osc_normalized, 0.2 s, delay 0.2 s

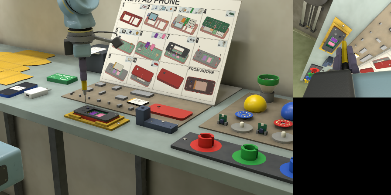R 428 -64 104, -1 0 -100, 67 74 -1, 12. Base. Camera -332 -830 421, 76 56 -34, 59 -81 -2

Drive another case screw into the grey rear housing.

[0.000, 0.001, -0.020, 0.000, 0.000, 0.000, 1.00, 0.000, 0.000, 0.000]
